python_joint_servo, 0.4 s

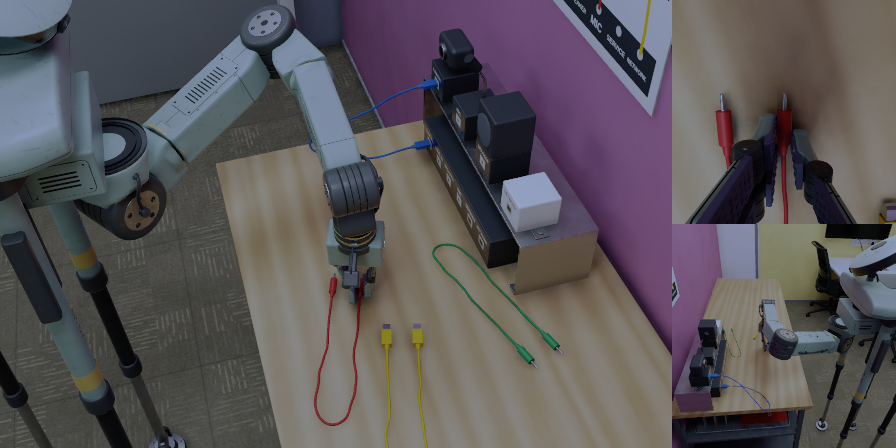R joints -36 108 84 125 74 90 21, 570 -160 20, 4 10 -99, 94 -34 0, 11. Torso joints 578. Base. Camera 388 -1043 1081, 12 69 -71, 97 -23 -6
arm.servo_j([-0.636, 1.881, 1.474, 2.190, 1.300, 1.567, 0.367])
arm.gripper.move(0.011)
torso.move(0.578)
base.move(0.000, 0.000, 0.000)

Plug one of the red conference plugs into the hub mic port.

arm.servo_j([-0.645, 1.895, 1.443, 2.183, 1.274, 1.585, 0.385])
arm.gripper.move(0.000)
